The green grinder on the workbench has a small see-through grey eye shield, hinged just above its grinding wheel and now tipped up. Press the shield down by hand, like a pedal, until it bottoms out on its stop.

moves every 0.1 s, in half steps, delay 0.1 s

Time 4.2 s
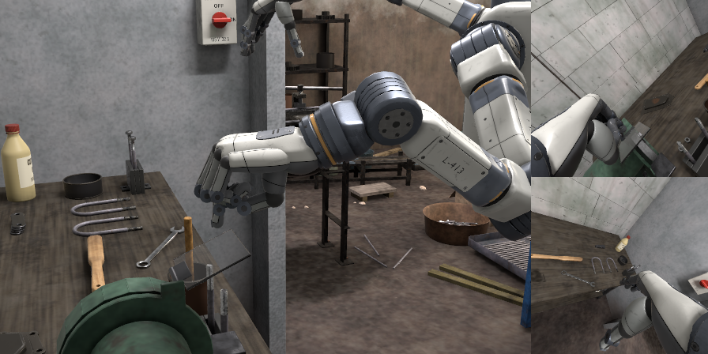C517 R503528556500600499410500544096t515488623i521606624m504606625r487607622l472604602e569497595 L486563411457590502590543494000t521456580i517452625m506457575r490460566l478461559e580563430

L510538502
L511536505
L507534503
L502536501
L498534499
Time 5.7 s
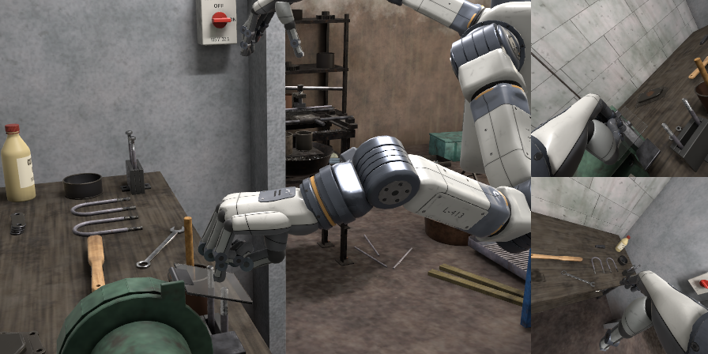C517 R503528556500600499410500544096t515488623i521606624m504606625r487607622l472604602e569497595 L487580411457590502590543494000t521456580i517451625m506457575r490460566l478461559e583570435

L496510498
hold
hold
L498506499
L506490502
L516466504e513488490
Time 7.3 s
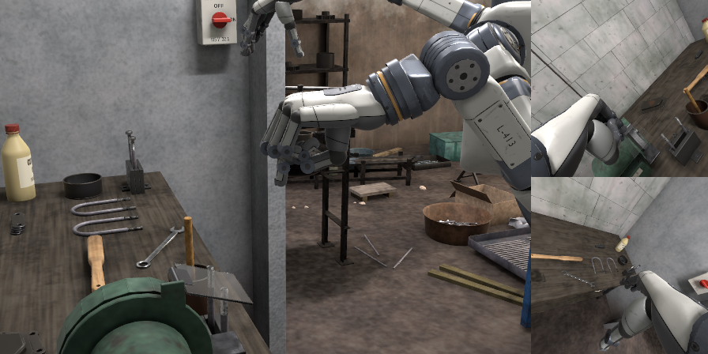C517 R503528556500600499410500544096t515488623i521606624m504606625r487607622l472604602e569496595 L505551417457590502590544494000t521456580i517453624m506457575r490460566l478461559e591564431

hold
hold
hold
hold
hold
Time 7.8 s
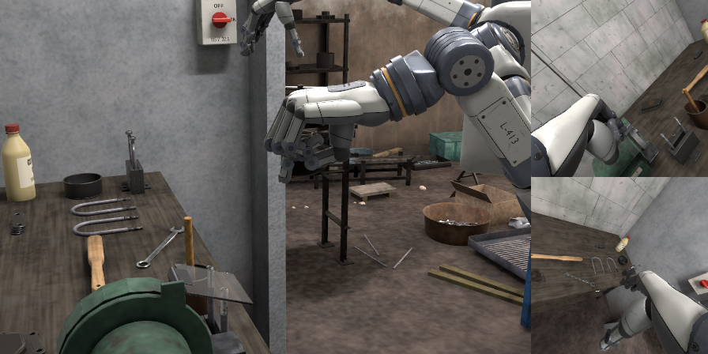C517 R503528556500600499410500544096t515488623i521606624m504606625r487607622l472604602e569496595 L505551417457590502590543494000t521456580i517453624m506457575r490460566l478461559e591564431

hold
hold
hold
hold
hold
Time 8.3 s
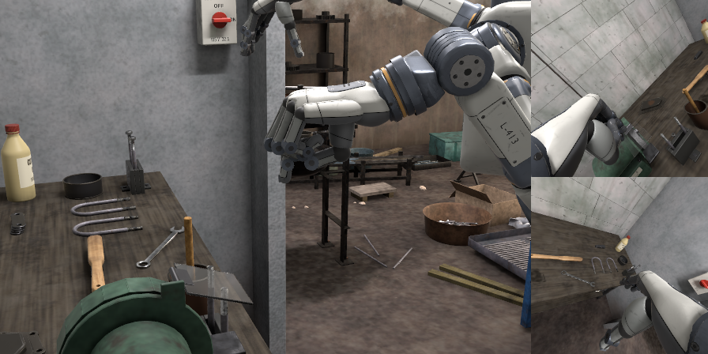C517 R503528556500600499410500544096t515488623i521606624m504606625r487607622l472604602e569496595 L505551417457590502590543494000t521456580i517453624m506457575r490460566l478461559e591564431

done
